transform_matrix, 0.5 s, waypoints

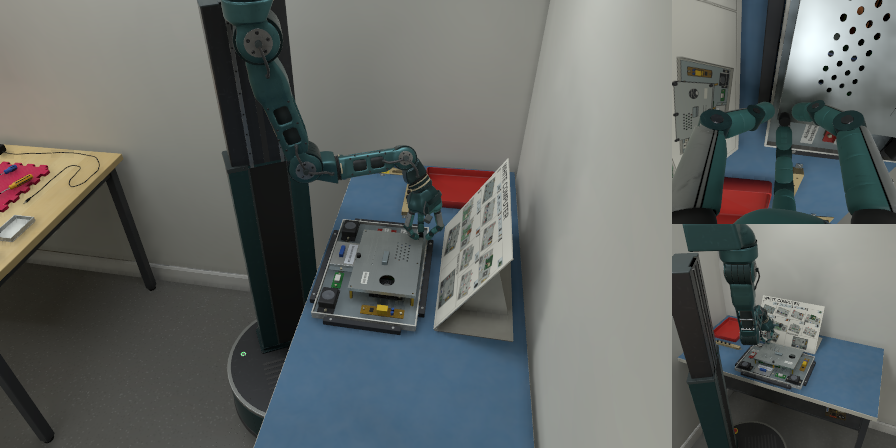R 187 377 70, 0 -1 -100, -76 -65 1, 21, tips 0 -20 153, 16 9 152, -15 9 151. Base. Camera 1258 -176 1043, -76 21 -62, 30 95 -5
matrix: 0.652 -0.758 -0.003 0.187 -0.758 -0.652 -0.013 0.377 0.008 0.011 -1.000 0.070; gripper: 0.021; thumb: 0.000 -0.020 0.153; index: 0.016 0.009 0.152; middle: -0.015 0.009 0.151
base: 0.000 0.000 0.000

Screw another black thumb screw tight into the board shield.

matrix: 0.913 -0.407 -0.006 0.187 -0.407 -0.913 -0.004 0.377 -0.004 0.006 -1.000 0.070; gripper: 0.011; thumb: 0.000 -0.012 0.153; index: 0.011 0.007 0.152; middle: -0.011 0.006 0.152
